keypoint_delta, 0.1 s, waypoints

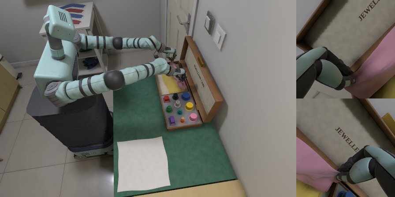R 159 777 724, 26 96 4, 96 -26 12, 0, tips 12 31 105, 18 41 105, 4 41 106. L 121 782 920, 26 96 4, -96 26 -12, 0, tips 12 -27 104, 17 -37 104, 4 -39 105. Base. Camera 883, -5 80 60, 100 7 0

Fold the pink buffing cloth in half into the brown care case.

R498503499499501500499501500t502516495i499491496m500495497 L498502500500500500500500500t502486496i499507497m500503498 B500500500
